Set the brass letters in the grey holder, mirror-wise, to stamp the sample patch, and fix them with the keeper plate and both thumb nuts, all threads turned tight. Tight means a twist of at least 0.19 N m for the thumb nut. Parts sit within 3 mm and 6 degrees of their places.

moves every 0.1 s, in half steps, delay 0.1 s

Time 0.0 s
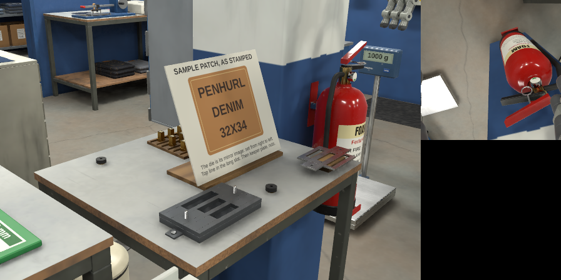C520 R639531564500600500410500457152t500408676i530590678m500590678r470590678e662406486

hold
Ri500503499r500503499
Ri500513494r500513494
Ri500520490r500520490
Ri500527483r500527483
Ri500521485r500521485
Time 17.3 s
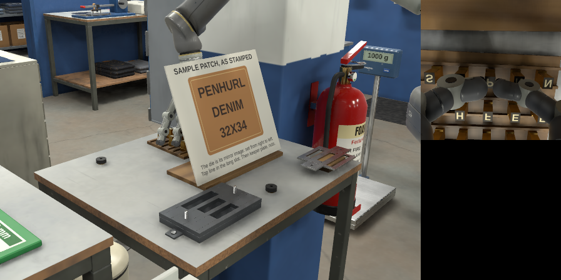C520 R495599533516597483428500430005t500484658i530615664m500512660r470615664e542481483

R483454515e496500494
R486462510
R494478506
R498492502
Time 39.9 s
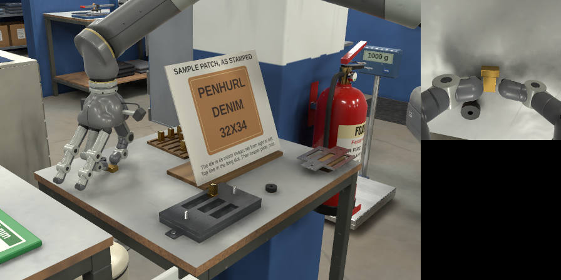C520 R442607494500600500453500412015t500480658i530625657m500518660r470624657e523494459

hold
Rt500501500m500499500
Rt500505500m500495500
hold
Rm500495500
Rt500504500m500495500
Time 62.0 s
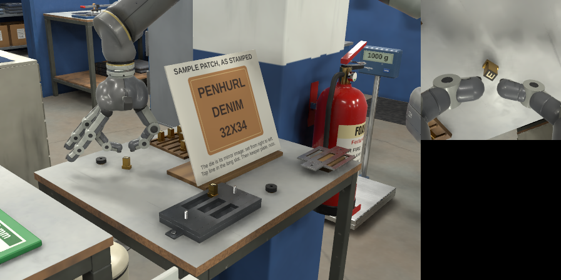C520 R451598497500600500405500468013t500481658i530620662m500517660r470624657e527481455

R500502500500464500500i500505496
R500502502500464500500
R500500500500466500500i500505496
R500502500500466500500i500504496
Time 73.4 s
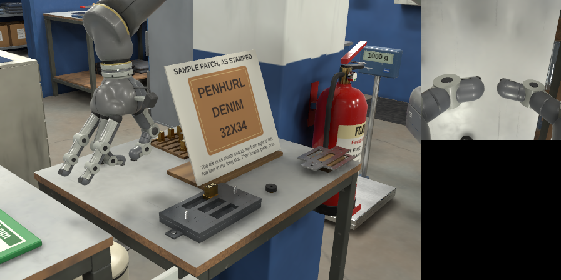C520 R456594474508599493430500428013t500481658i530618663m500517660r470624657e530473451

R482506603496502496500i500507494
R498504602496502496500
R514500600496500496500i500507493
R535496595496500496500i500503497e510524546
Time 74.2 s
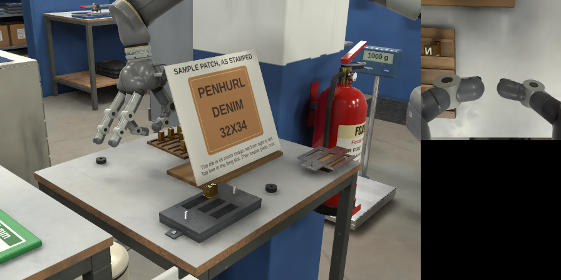C520 R469592515514598485429500430013t500481658i530624658m500517660r470624657e533485473

R568500546496500494500
R557516526498500496500
R544526510498502498500
R526530497
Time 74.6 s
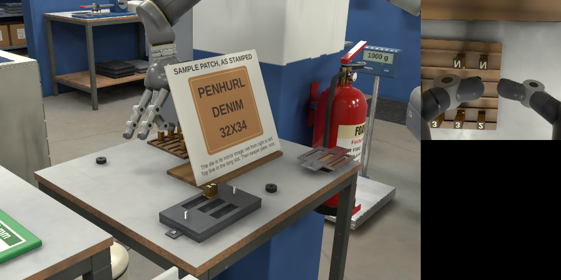C520 R482595521516597483428499430013t500481658i530625657m500517660r470624657e538481478

R514528494500500498500
R506516496
hold
hold
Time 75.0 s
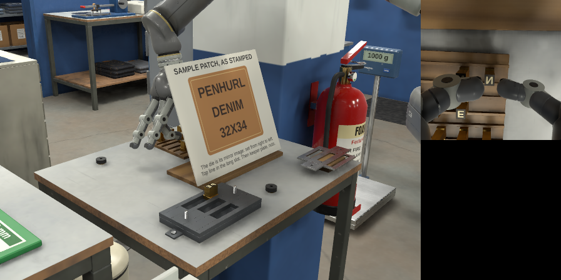C520 R484599520517597482428500430013t500481658i530625657m500517660r470624657e538482478

hold
R500506500
R500512500
R500512500
R500508500
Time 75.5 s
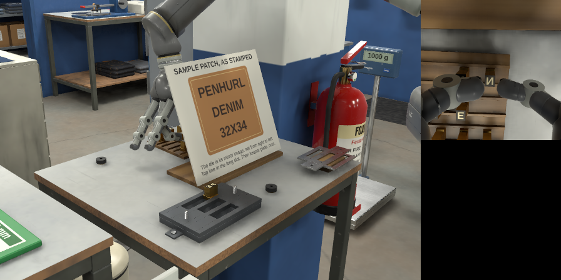C520 R484600520517597482428500430013t500481658i530625657m500517660r470624657e537483478

hold
hold
hold
Rt500505500m500495500
hold
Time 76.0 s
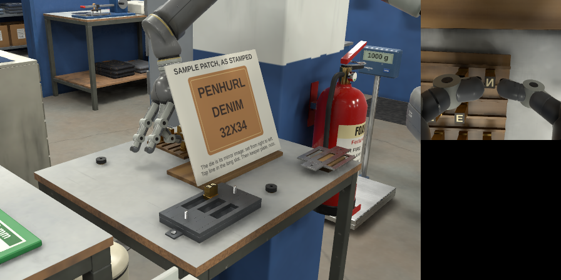C520 R484601520517597482428500430011t500482658i530625657m500516660r470624657e537484478

Rm500495500
Rt500504500m500495500
Rt500499500m500498499
Rt500500498i500495504m500497497r500496504
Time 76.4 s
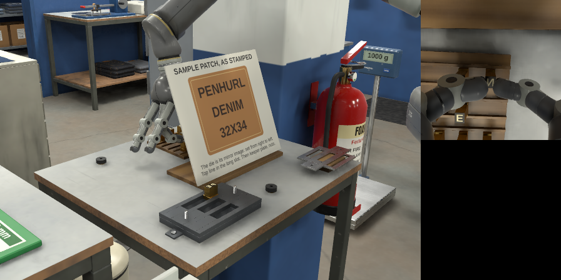C520 R484601520517597482428500430004t500485658i530625657m500512661r470624657e537483478

Rt500500498i500493506m500497497r500494505
Rt500503499i500493506m500496498r500493506
Ri500492506r500494505
Rr500494504
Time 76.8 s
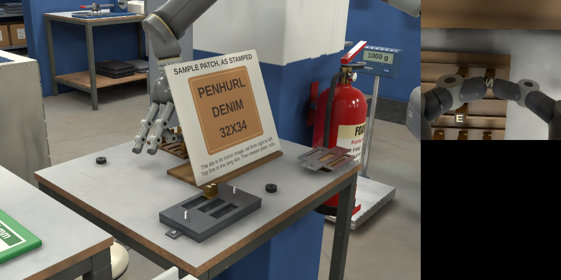C520 R484601520517597482428500430005t500484658i530617663m500512660r470617663e537484478

Ri500495503r500496503
Ri500496502r500497502
R500498500r500497502
R500496500
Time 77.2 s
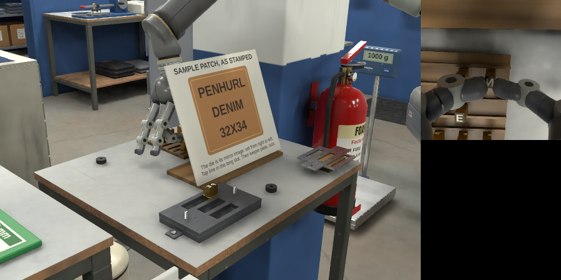C520 R484601520517597482428500430004t500484658i530610667m500512661r470612667e537483478

R500492500
R502484500
R496474504
R488466510
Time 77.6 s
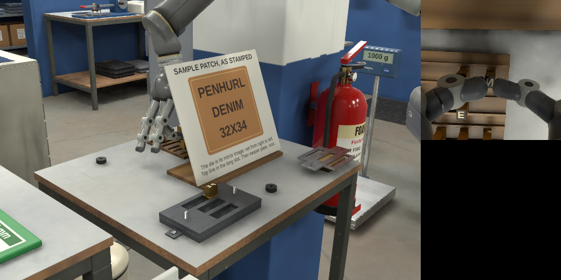C520 R483597521517597483428500430004t500484658i530610667m500512661r470611668e538482478

R483462515
R485460515
R490470510
R496486504
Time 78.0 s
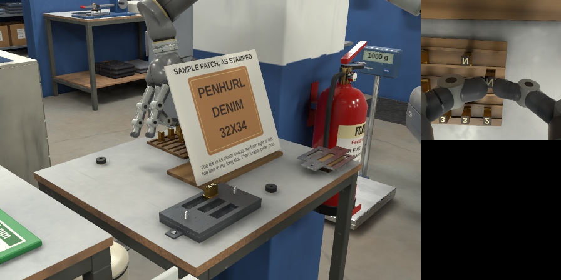C520 R480589524517597483428500430004t500484658i530610667m500512661r470611668e538482478

hold
hold
hold
R486486495t500503498i500499501r500499501
R470476489502498500500i500498502m500495498r500498501
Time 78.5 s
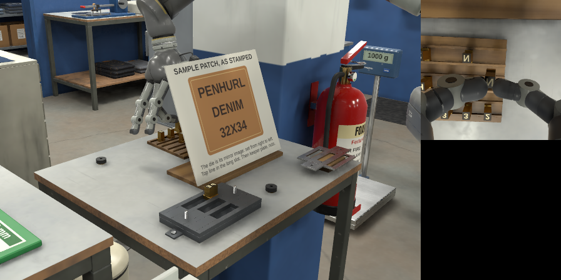C520 R480589524517597482428500430004t500484658i530610667m500512661r470611668e538482478

R453484472r500497501
R440498454502500502500i500498502r500498501
R430508440504500502500i500498501r500499501
R428510433504498502500
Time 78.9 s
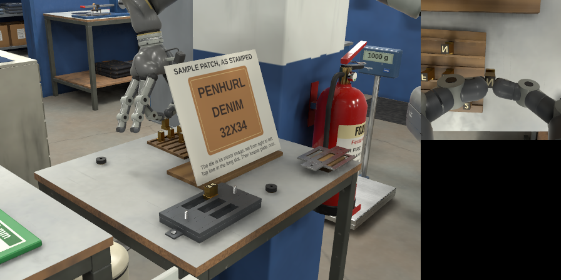C520 R468586516516597484429501430004t500484658i530608669m500512661r470608669e532487473

R431508422504498502500
R441506416504500502500
R459500409504500502500
R477496403504498504500
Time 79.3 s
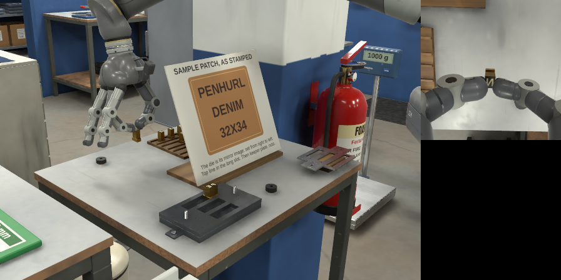C520 R454588499516598487429503429004t500484658i530607670m500512661r470607670e526489463

R496492398
R512490397502498502500e510434436
R524490401504498502500e518430435
R537492403504500502500
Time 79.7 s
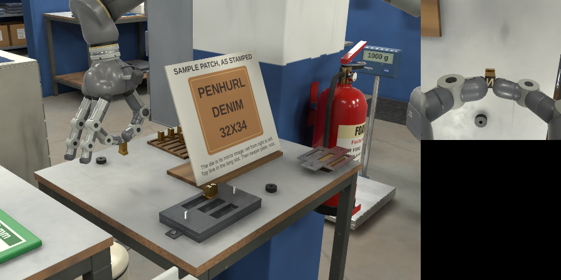C520 R454587476514598490430503428004t500484658i530607670m500512661r470607670e528475449

R551492410502500502500
R563492420502498502500
R578492435504498500500
R588492453504498500500
